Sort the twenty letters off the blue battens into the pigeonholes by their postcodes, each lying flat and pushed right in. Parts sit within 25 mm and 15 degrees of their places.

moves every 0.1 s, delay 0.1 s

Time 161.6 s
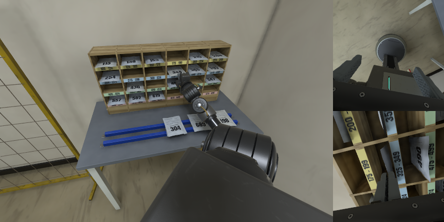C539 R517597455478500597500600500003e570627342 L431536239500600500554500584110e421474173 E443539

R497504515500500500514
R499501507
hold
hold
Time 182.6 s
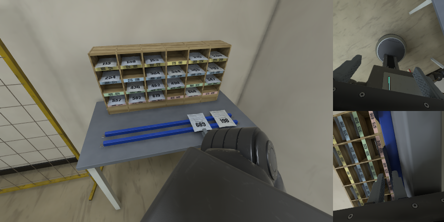C539 R554658395482499598500600501017e574642265 L431536239500600500554500584110e421474173 E443539

hold
hold
R500499500499500500483
hold
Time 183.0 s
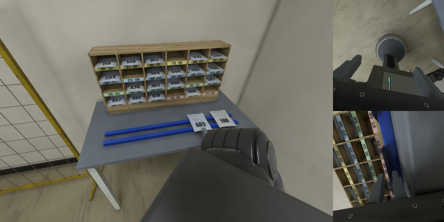C539 R554658396482500598500600500017e574642267 L431536239500600500554500584110e421474173 E443539

hold
hold
hold
hold
R500492500
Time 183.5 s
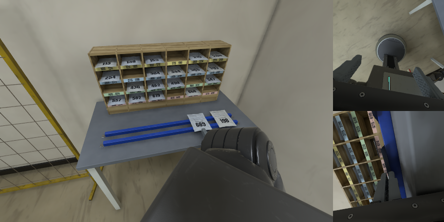C539 R554657396482500598500600500004e574642267 L431536239500600500554500584110e421474173 E443539

R500481499e508495498
R501466498e513492497
R502454499e516490498
R509452507e523487508
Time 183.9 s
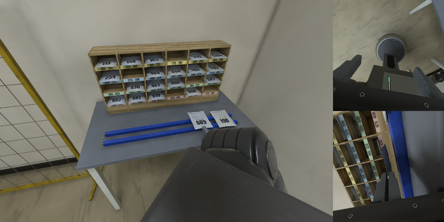C539 R554650396482501598500600499004e577640266 L431536239500600500554500584110e421474173 E443539

R518458517499499499500
R528473528498499499500
R535486536497499500500
R539493540497499500500
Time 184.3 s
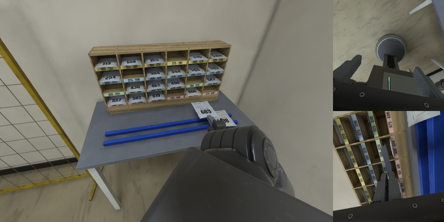C539 R560634402481503598501600498004e589634273 L431536239500600500554500584110e421474174 E443539

R539495540496499499500
R539495539496499499500
R539495539496499499500
R538495538497499499500
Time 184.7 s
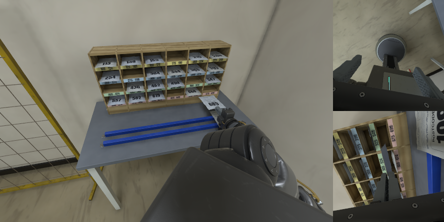C539 R576631419480507598502600493004e600625288 L431536239500600500554500584110e421474173 E443539

R536495536497499499500e516476536
R527496528497500499500
R518497519498500500500
R509498509499500500500
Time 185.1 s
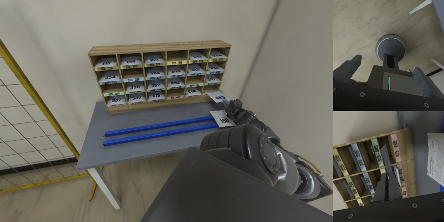C539 R590629433478512597503599488004e606616303 L431535239500600500554500584110e421474173 E443539

hold
hold
hold
hold
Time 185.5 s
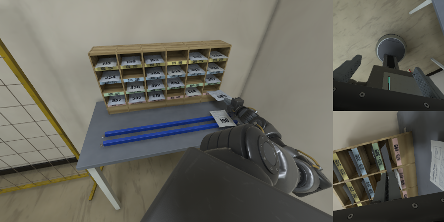C539 R593629436478513597503599487004e607614305 L431536239500600500554500584110e421474173 E443539

R499500507
R497501516
R493501529
R491502540
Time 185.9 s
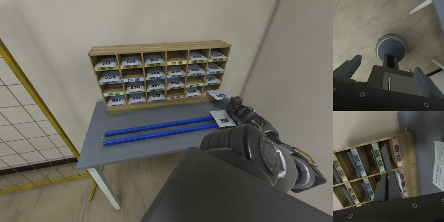C539 R592629440478513597503599488004e606614309 L431536239500600500554500584110e421474174 E443539

R489504547
R489505548
R490507546
R491510544
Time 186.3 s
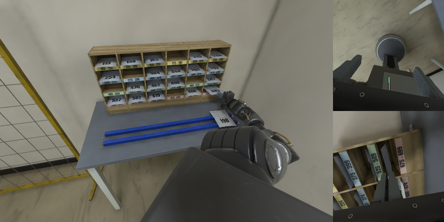C539 R587631459478513597503599488004e599613326 L431536239500600500554500584110e421474173 E443539

R491512539
R492512534
R494508525
R497503516499500500540
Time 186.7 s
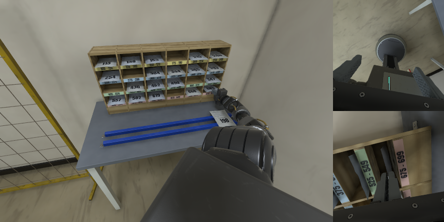C539 R584636474478513597503599488004e587610345 L431536239500600500554500584110e421474173 E443539

R499501507499500500540
R500499502500500500540
R500500499500501500540
R500500499500501500526
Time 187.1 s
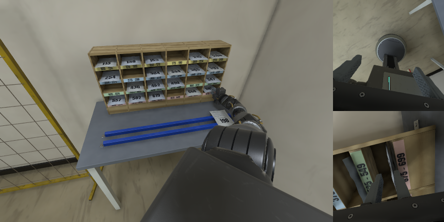C539 R583636478478513597503599487032e583608351 L431536239500600500554500584110e421474173 E443539

hold
R500500500
hold
hold
R501499491
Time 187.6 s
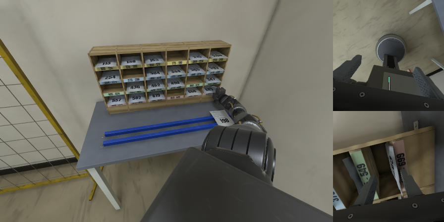C539 R583636477478513597503599487051e583608350 L431536239500600500554500584110e421474173 E443539

R504496480500499500466
R508489466e532508460
R509482457501500500500e536507450
R510486448502500500500e532510444
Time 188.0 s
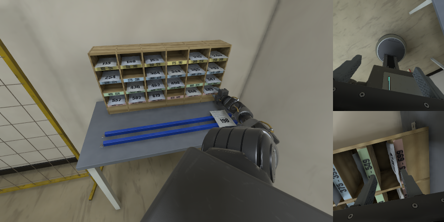C539 R585634468478514597503599487051e590611341 L431536239500600500554500584110e421474173 E443539

R510493444504500501500e524513442
R510498444504500501500
R509500443504500501500
R510500443504499501500
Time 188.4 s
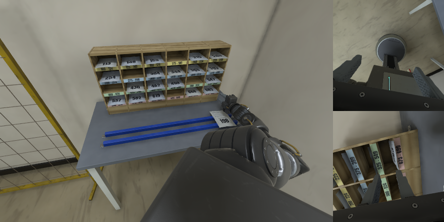C539 R590631445479510597502600491025e602616318 L431536239500600500554500584110e421474173 E443539

R510500443504499501500
R510500442504499501500
R509500443504500501500
R509501444504500501500e500499445
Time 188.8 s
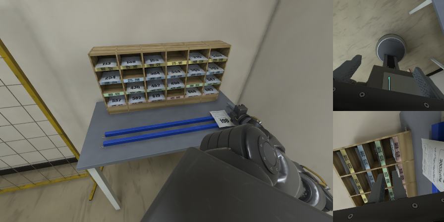C539 R594631421478505597501600495017e605619294 L431536239500600500554500584110e421474173 E443539

R509501447e499496449
R507501458503499501500e497497460
R505500471
R502501486
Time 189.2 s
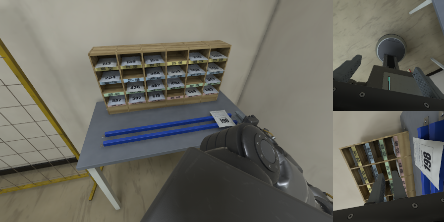C539 R598631402478501598500600499017e605618273 L431536239500600500554500584110e421474174 E443539

hold
hold
hold
hold
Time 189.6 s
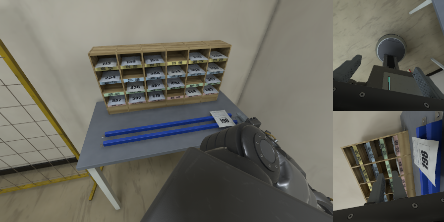C539 R598631400478500598500600500017e604617270 L431536239500600500554500584110e421474173 E443539

R499507500500501500500
R498517500
R496530500500502500500
R495541500500503500500
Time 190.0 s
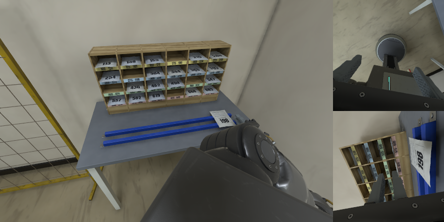C539 R598635400479500598500600500017e603619270 L431536239500600500554500584110e421474173 E443539

R494547500500504500500
R494546501500503500500
R494534506500502500500
R495522512500502500500
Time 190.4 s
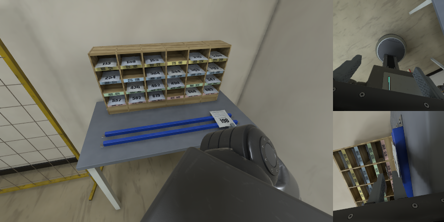C539 R595654400483500599500600500017e595628272 L431536239500600500554500584110e421474173 E443539

R497509513
R498503511
hold
hold
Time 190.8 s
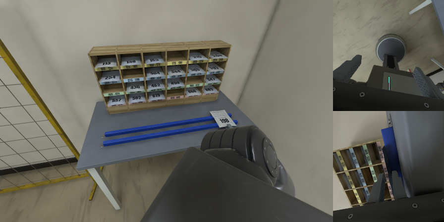C539 R594658405484500599500600500017e592632277 L431536239500600500554500584110e421474173 E443539

hold
R500500500500500500483
hold
hold
hold
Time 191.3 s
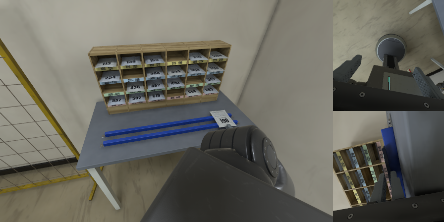C539 R594658405484500599500600500004e592632278 L431536239500600500554500584110e421474173 E443539

hold
hold
R500491500
R500480499
R500465498
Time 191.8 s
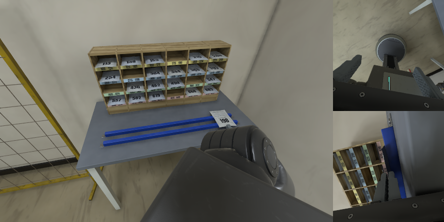C539 R594657405485500599500600500003e592632278 L431536239500600500554500584110e421474173 E443539

R499454498
R493448499501499500500e517482491
R485448502502499500500
R472453506503499501500
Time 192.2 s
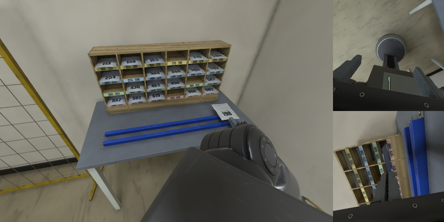C539 R593640404484500599500600500003e598626274 L431536239500600500554500584110e421474173 E443539

R463459509504499501500
R457463511505499501500
R456465511505499501500
R456465511505499501500
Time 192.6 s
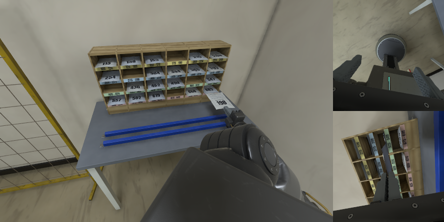C539 R579622408483495598499600505003e598626276 L431536239500600500554500584110e421474173 E443539

R457466510504498501500
R456465510505498500500
R456465511505499500500
R456465511504499501500e486511535
